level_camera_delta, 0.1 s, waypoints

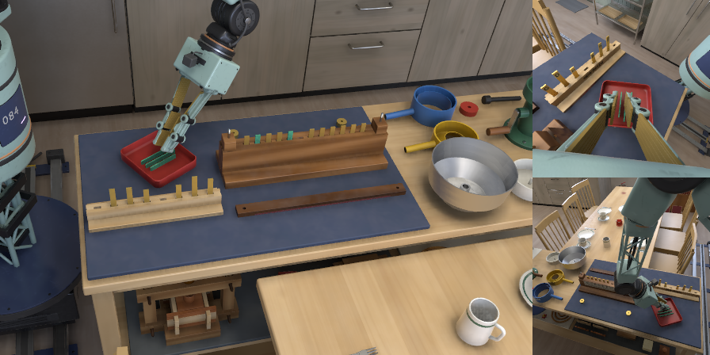R -164 992 1134, -44 79 -42, -69 0 72, 18. Base. Camera 1081, 5 69 72, 100 -8 0

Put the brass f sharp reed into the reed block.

R500470490506507491500 B500500500
